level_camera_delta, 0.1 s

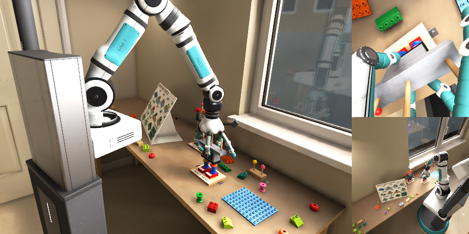R 156 484 906, 2 100 1, -83 2 -56, 58, tips 0 -38 147, 102 -34 137, 21 29 146, -21 29 146, -101 -33 138. Base. Camera 619, 0 35 94, 100 -1 0

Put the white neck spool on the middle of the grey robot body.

R500494500500500500501t500501500i509498493m501501500r499501500l491497494 B500500500
